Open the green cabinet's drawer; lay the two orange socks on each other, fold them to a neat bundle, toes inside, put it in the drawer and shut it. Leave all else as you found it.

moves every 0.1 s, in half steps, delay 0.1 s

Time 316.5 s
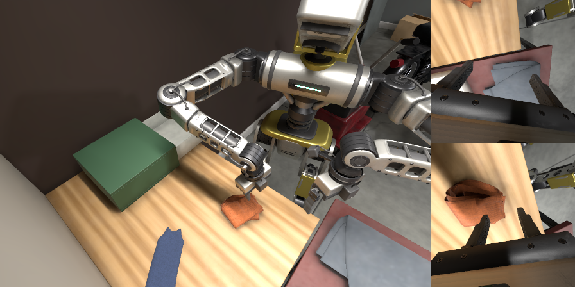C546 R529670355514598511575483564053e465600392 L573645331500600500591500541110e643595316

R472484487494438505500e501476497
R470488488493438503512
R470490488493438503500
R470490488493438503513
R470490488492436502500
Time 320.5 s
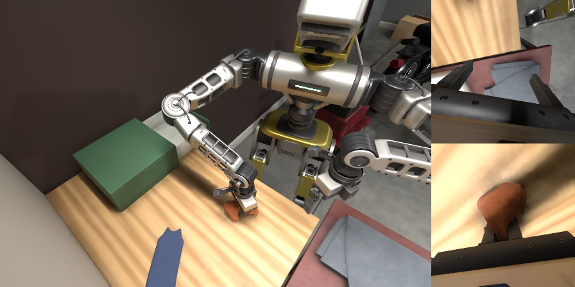C546 R518692349500600500459500591014e467608391 L573645331500600500591500541110e643595316

R500498500500500500493
R498482501500500500493
R498460501500502500493
R500440500499518498500
R502428499500536500500
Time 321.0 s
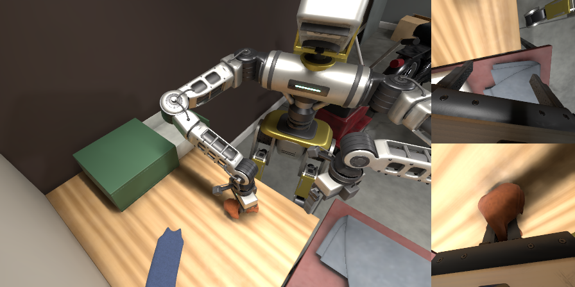C546 R518686349500600500461500592014e466606391 L573645330500600500591500541110e643595316

R500430500500548500500e492464506
R500436500500554500500e494466505
R500440500500556500500e495472504
R500442500500558500500e495474504
R500442500500558500500e496474506
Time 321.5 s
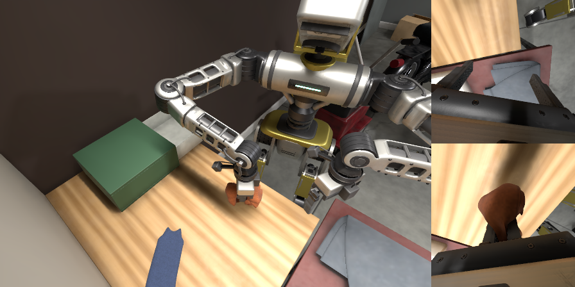C546 R518666349500600500513500599013e463595394 L573645331500600500591500541110e643595316

R500440500500556500500e496470506
R500442500502554499500
R499448498502550499500
R499460498500542500500
R500470500500532500500
